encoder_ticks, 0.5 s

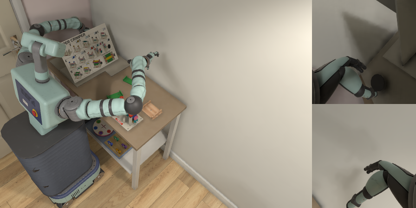R joints 107 81 -84 105 -139 51 -131, 648 -238 313, 47 7 -88, 87 13 48, 81, tips 13 -10 103, 18 89 104, 3 90 105. L joints 80 71 -78 60 110 -48 14, 671 443 81, 0 0 -100, -100 7 0, 57, tips 13 -5 105, 20 -74 105, 5 -74 105. Torso joints 194. Base. Camera -266 -982 1363, 51 37 -78, 68 -73 9
3268,2969,1097,3242,462,2623,562,81,13,-10,103,18,89,104,3,90,105,2956,2855,1159,2728,3304,1507,2209,57,13,-5,105,20,-74,105,5,-74,105,194,0,0,2048

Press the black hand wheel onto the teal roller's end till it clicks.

3268,2969,1097,3242,462,2623,563,81,13,-10,103,18,89,104,3,90,105,2931,2840,1162,2718,3290,1537,2199,57,13,-4,105,20,-74,105,5,-74,105,194,0,0,2048
